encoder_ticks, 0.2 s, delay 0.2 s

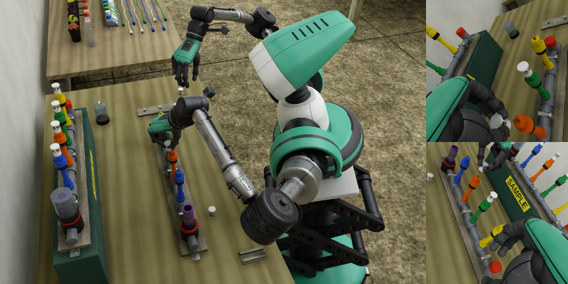R joints 140 67 -89 115 122 -73 -7, 455 -145 234, -1 5 -100, 49 87 4, 36, tips 15 21 125, 24 72 125, 6 72 125, -10 40 66, -22 39 60. L joints -30 115 79 122 101 -69 30, 484 149 207, 1 -2 -100, -87 50 -2, 8, tips 16 -33 124, 24 -55 125, 6 -56 125, -10 -43 56, -22 -42 51. Torso joints 116. Base. Camera 285 1020 1001, 6 -74 -67, -100 -7 -1
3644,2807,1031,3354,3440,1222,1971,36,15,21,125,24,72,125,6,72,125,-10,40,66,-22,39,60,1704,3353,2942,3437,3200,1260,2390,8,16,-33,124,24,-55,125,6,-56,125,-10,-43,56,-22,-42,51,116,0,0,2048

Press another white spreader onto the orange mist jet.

3644,2807,1031,3354,3440,1222,1971,37,15,21,124,24,72,125,6,72,125,-10,40,66,-22,39,60,1712,3376,2941,3448,3199,1267,2425,0,17,-45,121,22,-50,123,5,-50,122,-10,-43,56,-21,-41,52,116,0,0,2048
